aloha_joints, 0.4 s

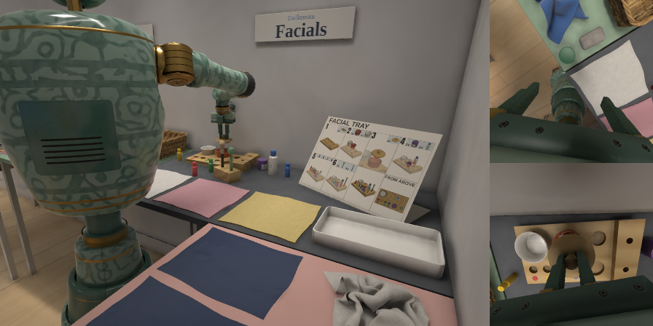R joints 73 58 -77 70 105 -92 72, 525 -477 126, 6 -5 -100, -54 -84 0, 21. L joints 96 25 -94 122 121 -104 130, 344 59 227, 0 0 -100, 0 -100 0, 110. Torso joints 375. Base. Camera -855 -193 448, 91 -26 -31, -27 -96 1
[1.671, 0.439, -1.647, 2.126, 2.111, -1.821, 2.261, 1.00, 1.268, 1.019, -1.347, 1.218, 1.835, -1.599, 1.252, 0.19, 0.375, 0.000, 0.000, 0.000]

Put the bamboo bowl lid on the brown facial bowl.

[1.671, 0.440, -1.646, 2.126, 2.111, -1.821, 2.260, 1.00, 1.224, 0.954, -1.345, 1.124, 1.787, -1.525, 1.198, 0.16, 0.375, 0.000, 0.000, 0.000]
